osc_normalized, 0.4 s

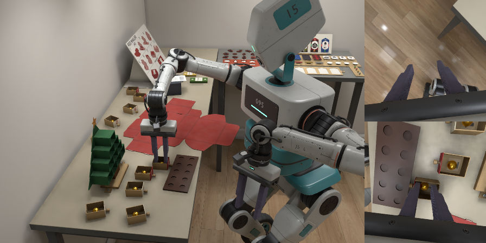R 503 -120 841, 0 0 -100, 85 -53 0, 27. L 374 288 883, 16 6 -98, 35 -94 0, 57. Base. Camera 851 926 1649, -34 -79 -50, -91 41 -3

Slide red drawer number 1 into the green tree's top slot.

[-0.014, 0.003, -0.049, 0.000, 0.000, 0.000, 0.59, 0.000, 0.000, 0.000, 0.000, 0.000, 0.000, 0.12, 0.000, 0.000, 0.000]
